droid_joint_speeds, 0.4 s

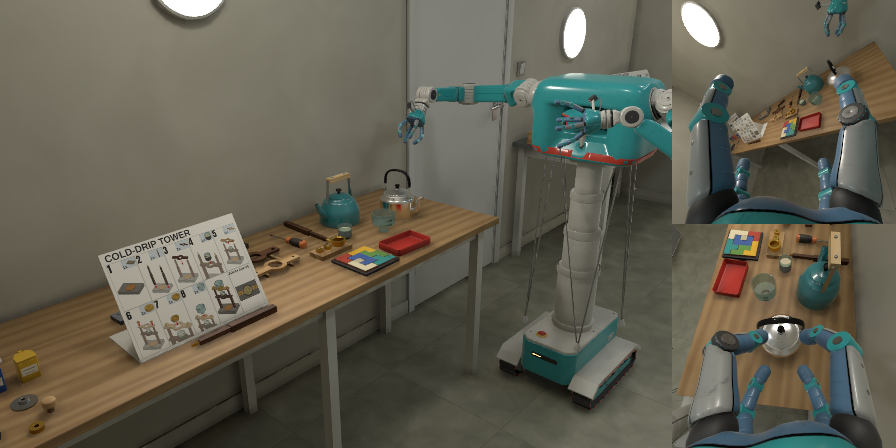R joints -25 81 30 104 -92 56 -49, 416 -595 308, 66 6 -75, -45 -76 -46, 50, tips 0 -31 123, 31 0 123, 0 32 123, -32 0 123. L joints 40 46 -24 132 -115 43 -80, 426 61 445, 43 -89 -14, -90 -44 -1, 126, tips 0 73 123, 73 0 123, 0 -73 123, -73 0 123. Torso joints 505. Base. Camera 2286 958 864, -63 -68 -36, -72 69 -4

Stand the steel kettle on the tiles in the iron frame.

[0.27, 0.05, -0.43, -0.12, -0.02, -0.18, -0.04, 0.60, 0.000, 0.000, 0.000, 0.000, 0.000, 0.000, 0.000, 0.000, 0.000, 0.000, 0.000, 0.000, 0.00, 0.00, -0.01, -0.01, 0.01, -0.01, -0.01, 0.00, 0.000, 0.000, 0.000, 0.000, 0.000, 0.000, 0.000, 0.000, 0.000, 0.000, 0.000, 0.000, 0.000, -0.001, 0.000, 0.000]
